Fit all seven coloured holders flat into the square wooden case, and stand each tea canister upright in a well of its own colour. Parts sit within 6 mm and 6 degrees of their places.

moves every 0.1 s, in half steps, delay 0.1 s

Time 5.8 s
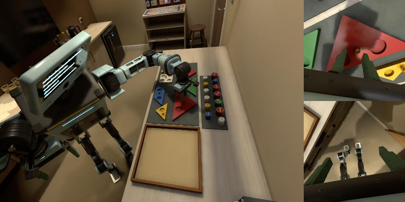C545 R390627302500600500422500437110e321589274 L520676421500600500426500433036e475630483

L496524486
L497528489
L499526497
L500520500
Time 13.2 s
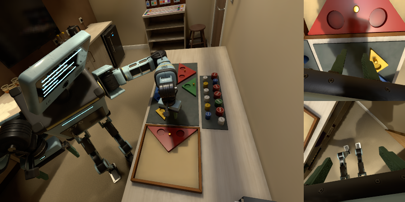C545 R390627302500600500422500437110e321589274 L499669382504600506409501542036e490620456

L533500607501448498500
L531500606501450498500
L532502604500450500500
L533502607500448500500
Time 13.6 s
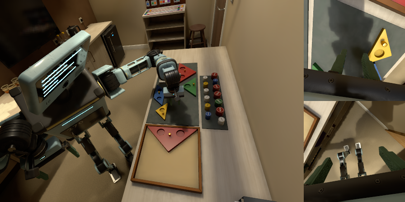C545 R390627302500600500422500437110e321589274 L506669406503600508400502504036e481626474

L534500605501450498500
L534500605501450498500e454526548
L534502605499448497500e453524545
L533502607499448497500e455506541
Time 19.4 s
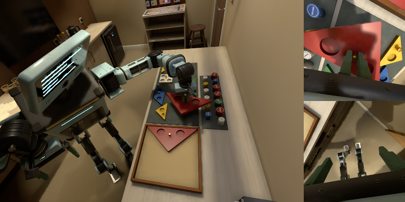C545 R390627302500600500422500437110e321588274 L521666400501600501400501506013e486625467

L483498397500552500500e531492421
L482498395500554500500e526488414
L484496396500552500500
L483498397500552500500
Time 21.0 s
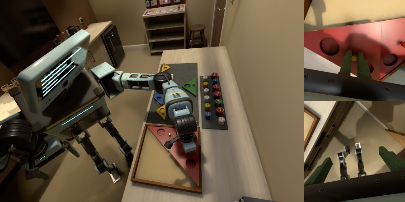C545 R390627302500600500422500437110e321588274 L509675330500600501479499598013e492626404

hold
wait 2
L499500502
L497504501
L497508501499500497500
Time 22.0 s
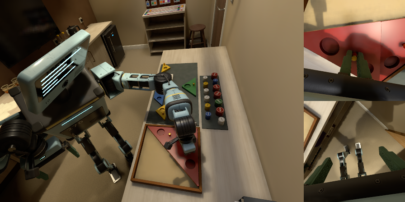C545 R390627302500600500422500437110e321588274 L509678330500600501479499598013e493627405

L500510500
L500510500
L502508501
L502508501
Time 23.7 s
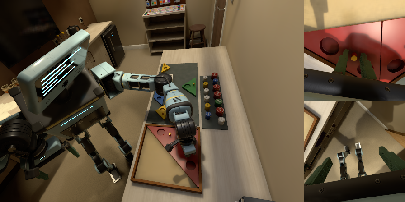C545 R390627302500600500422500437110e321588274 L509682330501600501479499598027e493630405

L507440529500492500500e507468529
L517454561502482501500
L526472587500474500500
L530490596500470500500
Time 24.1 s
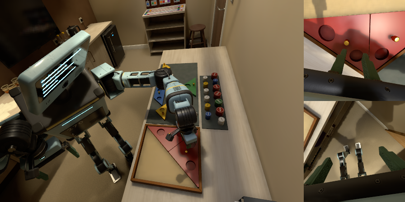C545 R390628302500600500422500437110e321589274 L511670339501600501470499595036e494624411

L528500599502468501500
L528500599500466500500
L530500600500466500500
L530502600499468502500
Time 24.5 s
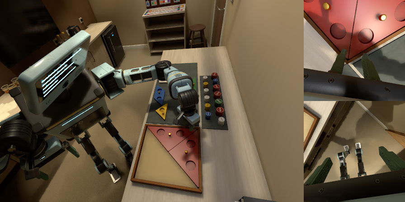C545 R390627302500600500422500437110e321588274 L518669361501600501447500585036e495625432

L528502599499468502500e486496585
L528500599502466501500
L528498599502466501500
L530500600500466500500
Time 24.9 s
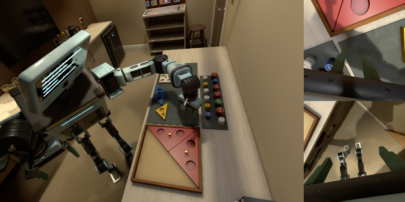C545 R390627302500600500422500437110e321588274 L524670384500600501427500569036e492625451

L530500600500468500500
L528500599500468500500
L530500600500466500500
L530502600500466500500
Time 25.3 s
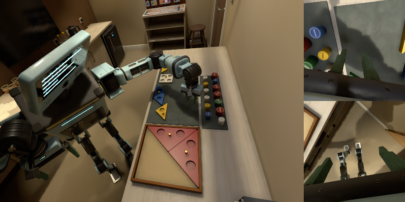C545 R390627302500600500422500437110e321588274 L530669406500600500412500548036e486626466

L528502599500468500500
L529500602501466498500
L528500599501466498500
L528500599500468500500
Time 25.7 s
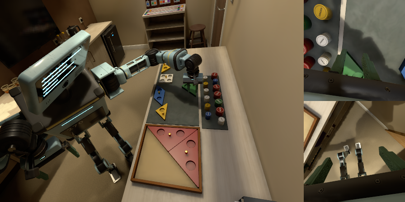C545 R390627302500600500422500437110e321588274 L537670428501600500403501524036e479626477

L530502600500468500500
L528504595500466500500e484506521
L524512581500466500500
L519520565500468500500
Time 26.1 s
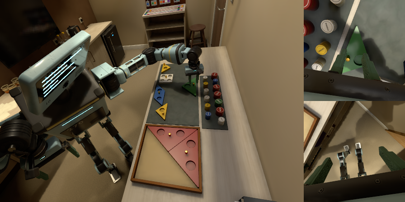C545 R390628302500600500422500437110e321589274 L543670449500600500400500498036e474626483

L513528543500474500500
L507532524503480499500
L503522511503488499500
hold
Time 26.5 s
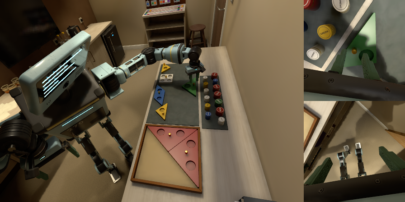C545 R390627302500600500422500437110e321589274 L545676458500600501402501480036e473626484

hold
hold
L499512497
L499524497
L501526498
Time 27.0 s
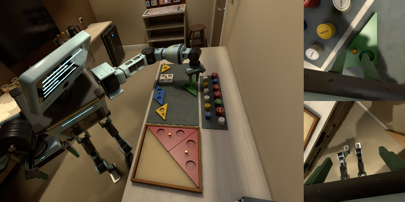C545 R390627302500600500422500437110e321589274 L545678458501600501402501479036e473626485

L500520500
L500516500
L500512500500500500464
L500508500
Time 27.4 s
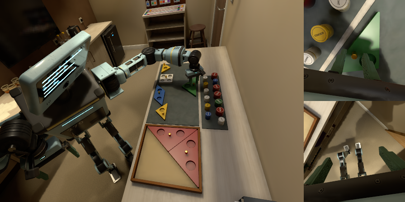C545 R390627302500600500422500437110e321589274 L545682458500600501402501479036e473626485

hold
hold
L500500500
hold
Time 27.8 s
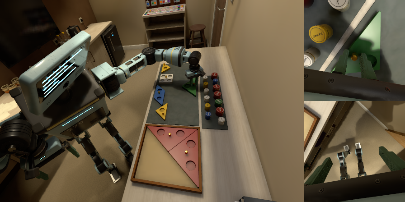C545 R390627302500600500422500437110e321589274 L545683458500600501402501480020e473626485

hold
hold
hold
L500484500
L500466500
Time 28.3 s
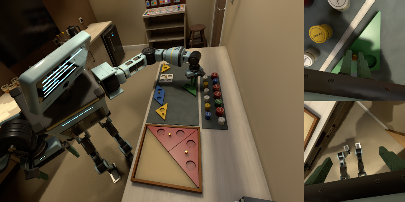C545 R390627302500600500422500437110e321589274 L545683458500600501402500480013e473626485

L500450500
L497442494
L482440470500496500500
L468446446500492500500
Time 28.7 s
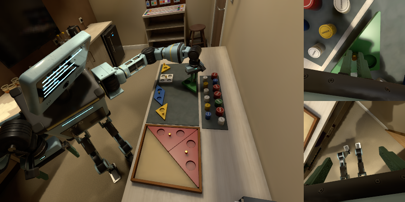C545 R390627302500600500422500437110e321589274 L545672456501600501402501479013e473626484

L456464426499488502500e502504501
L448484415499486502500e505508498
L447496410499486502500
L447502410499486502500
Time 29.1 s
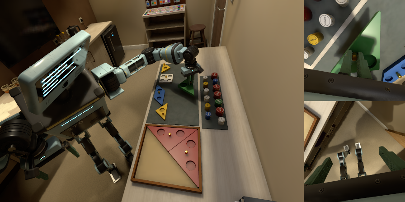C545 R390627302500600500422500437110e321588274 L535665440501600501405501470013e473626484

L447502410499486502500
L447500410499486502500
L447498410500486500500
L447500410500486500500
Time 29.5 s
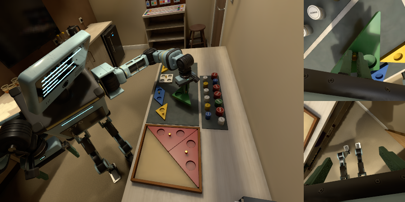C545 R390628302500600500422500437110e321588274 L523666420501600501408501460013e476626481

L445500409499486502500
L447498410499486502500
L446498411500486500500
L446500411500486500500
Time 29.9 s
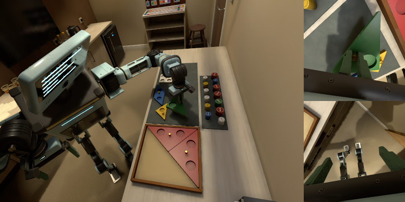C545 R390627302500600500422500437110e321588274 L511666400501600501413501450013e483625472

L447500410499486502500e534494432
L447498410499486502500e532492429
L447498410500486500500e529494422
L446500411500486500500e525494420
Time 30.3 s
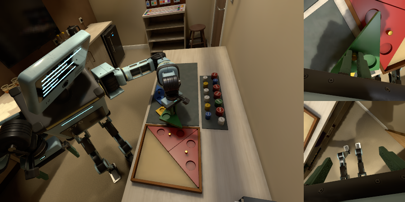C545 R390628302500600500422500437110e321588274 L499666380500600501419501441013e490625458

L446498411500484500500e521492416
L446498411500484500500e516494411
L447498412500486500500e511496408
L447500412500486500500e505492407
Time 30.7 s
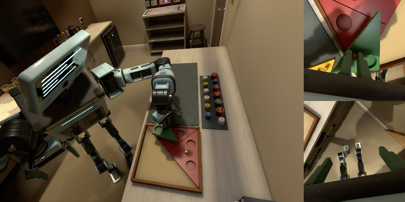C545 R390628302500600500422500437110e321588274 L487666361501600501426501432013e495623438

L446500411499486502500
L447498410499486502500
L447500412500486500500
L447500412500486500500
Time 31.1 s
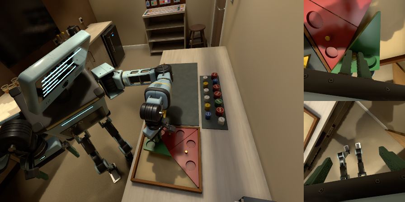C545 R390627302500600500422500437110e321588274 L476666341500600501434501425013e495622417

L447502412498486499500
L451506419498486499500e471492416
L460518435500488500500
L474530456500492500500
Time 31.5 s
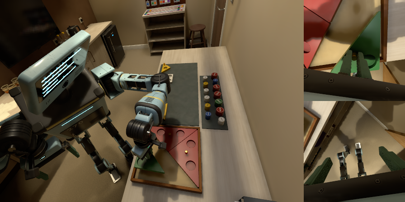C545 R390627302500600500422500437110e321588274 L465667323500600501443501418013e489621396

L487540477
L497536494
L502522501
hold
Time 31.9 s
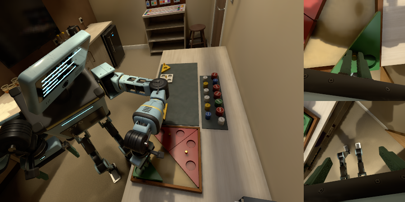C545 R390627302500600500422500437110e321588274 L462675318500600501445501417013e487625390

L499498502
hold
hold
L502502501498498499500
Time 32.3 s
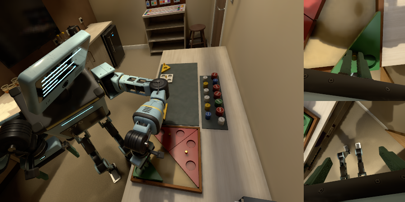C545 R390627302500600500422500437110e321588274 L462675318500600501445501417013e487625390

L504506502
L504510502
L502512501
L500512500
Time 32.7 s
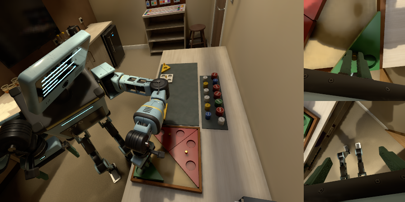C545 R390627302500600500422500437110e321588274 L463677319500600501446501416013e487626391

L500510500
L500510500
L500510500
L498510499
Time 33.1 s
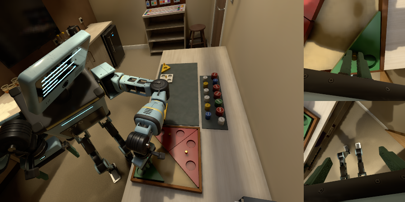C545 R390627302500600500422500437110e321588274 L463679319500600501446501416013e487627391

L495508497
L493508496
L495508497
L496508498
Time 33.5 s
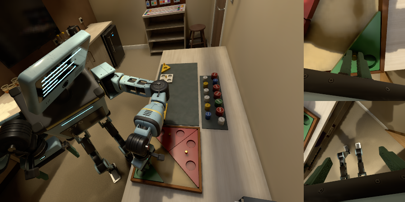C545 R390627302500600500422500437110e321588274 L462681318500600501446501416013e487628391

L498506499
hold
L500502500
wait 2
L500502500500500500514
